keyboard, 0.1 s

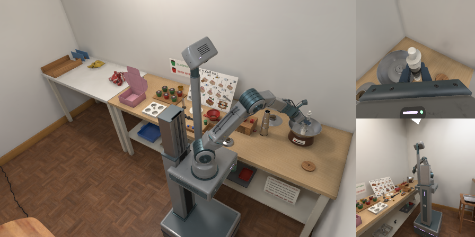R 695 1033 1118, 77 64 5, 6 0 -100, 24. Base. Camera 2069, -6 64 77, 100 10 0

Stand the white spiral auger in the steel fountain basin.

> a1 f1 w16 q1 x10
